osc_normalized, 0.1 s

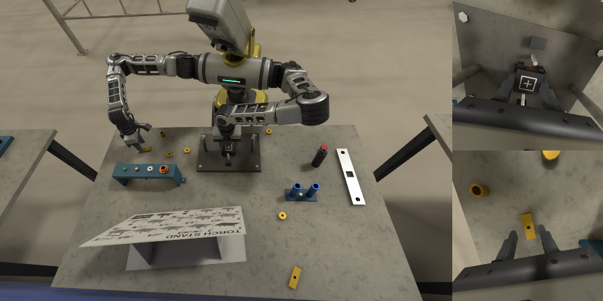R 370 -381 38, 0 0 -100, 90 43 0, 44. L 305 23 49, 0 0 -100, -20 98 0, 50. Base. Camera 781 183 800, -51 -19 -84, -24 97 -7

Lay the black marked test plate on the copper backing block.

[0.000, 0.000, 0.000, 0.000, 0.000, 0.000, 0.20, 0.001, -0.001, -0.003, 0.000, 0.000, 0.000, -0.08, 0.000, 0.000, 0.000]
